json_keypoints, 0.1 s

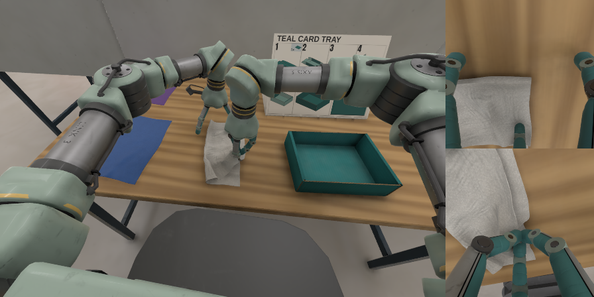R 469 14 853, 0 0 -100, -68 -73 0, 0, tips 0 -4 146, 4 5 147, -10 6 147. L 633 133 824, 0 12 -99, 86 50 6, 142, tips 0 82 146, 71 -41 147, -71 -41 147. Base. Head 9 49. Camera 103 12 1278, 65 10 -75, 15 -99 0
{"right": {"points": [468.7, 14.6, 973.2, 475.5, 21.4, 853.2, 461.8, 6.8, 853.2], "thumb": [0.0, -4.0, 145.7], "index": [4.3, 5.0, 147.4], "middle": [-9.8, 5.6, 147.2]}, "left": {"points": [633.3, 118.7, 943.6, 703.2, 174.0, 829.5, 563.5, 92.4, 819.5], "thumb": [0.0, 82.3, 146.4], "index": [70.8, -41.2, 146.7], "middle": [-71.0, -41.2, 146.9]}, "base": [0.0, 0.0, 0.000], "head": [0.149, 0.849]}

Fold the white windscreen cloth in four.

{"right": {"points": [462.6, 16.3, 972.9, 476.8, 30.3, 852.9, 448.1, 1.3, 853.0], "thumb": [0.0, 13.1, 135.0], "index": [-20.1, -11.5, 126.7], "middle": [15.7, -9.0, 128.5]}, "left": {"points": [633.2, 117.3, 939.8, 702.6, 174.7, 826.6, 563.5, 93.4, 815.4], "thumb": [0.0, 82.2, 146.4], "index": [70.7, -40.8, 146.8], "middle": [-68.1, -38.1, 148.6]}, "base": [0.0, -0.1, 0.000], "head": [0.152, 0.850]}
